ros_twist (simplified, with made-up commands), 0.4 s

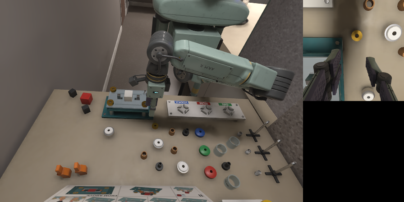R 479 -188 125, 0 -1 -100, 100 0 0, 40. Base. Camera 862 -238 571, -68 8 -73, 2 100 9

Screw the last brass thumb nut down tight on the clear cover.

twist: {linear: {x: 0.014, y: 0.053, z: -0.148}, angular: {x: -0.01, y: 0.00, z: 0.53}}
gripper: {position: 0.040}
cmd_vel: {linear: {x: 0.000, y: 0.000}, angular: {z: 0.000}}
